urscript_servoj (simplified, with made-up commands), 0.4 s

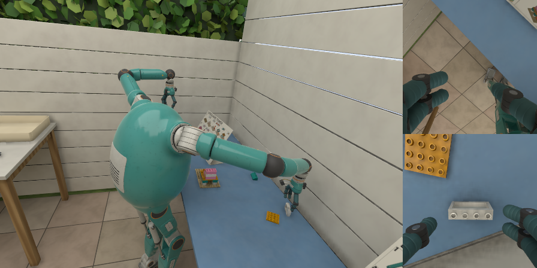R joints 63 70 -70 60 95 -71 -42, 503 -509 73, 1 1 -100, 71 70 1, 76, tips 0 -47 145, 12 46 146, -12 46 146. L joints 80 110 -65 108 -70 92 -53, 341 469 331, -1 0 -100, 30 -95 0, 50, tips 0 34 145, 12 -33 146, -12 -33 146. Torso joints 485. Base. Camera -455 -823 827, 60 68 -42, 77 -63 9
right: servoj([1.1024, 1.2218, -1.2281, 1.0547, 1.6506, -1.2444, -0.7264])
right: rq_move(101)
right: set_thumb([0.000, -0.047, 0.145])
right: set_index([0.012, 0.046, 0.146])
right: set_middle([-0.012, 0.046, 0.146])
left: servoj([1.3922, 1.9139, -1.1295, 1.8930, -1.2284, 1.6066, -0.9233])
left: rq_move(154)
left: set_thumb([0.000, 0.034, 0.145])
left: set_index([0.012, -0.033, 0.146])
left: set_middle([-0.012, -0.033, 0.146])
set_torso([0.485])
set_base([0.000, 0.000, 0.0000])

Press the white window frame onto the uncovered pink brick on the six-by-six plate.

right: servoj([1.0748, 1.1941, -1.2280, 1.0362, 1.6373, -1.2115, -0.7645])
right: set_thumb([0.000, -0.048, 0.145])
left: servoj([1.3924, 1.9127, -1.1294, 1.8925, -1.2288, 1.6073, -0.9227])
set_base([0.000, 0.000, 0.0001])
